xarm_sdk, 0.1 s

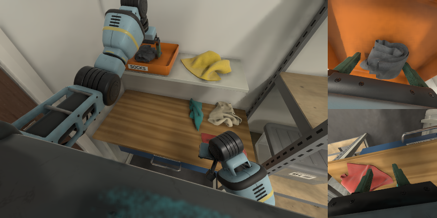R 360 -107 886, 24 -1 -97, -2 100 -1, 52. L 676 263 1163, 35 0 -94, 1 100 1, 110. Base. Head 15 47. Camera 86 21 1443, 66 18 -73, 26 -97 0
right.set_servo_cartesian([360.0, -107.3, 885.8, -179.3, 14.0, -178.6])
right.set_gripper_position(398)
left.set_servo_cartesian([676.5, 262.9, 1163.3, 179.6, 20.6, 179.5])
left.set_gripper_position(850)
base.move(0.0, 0.0, 0.0)
head.move(15.0, 47.1)

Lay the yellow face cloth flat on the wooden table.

right.set_servo_cartesian([369.7, -101.6, 907.4, -179.5, 19.6, -176.7])
right.set_gripper_position(395)
left.set_servo_cartesian([675.5, 264.9, 1178.1, 179.5, 22.6, 179.0])
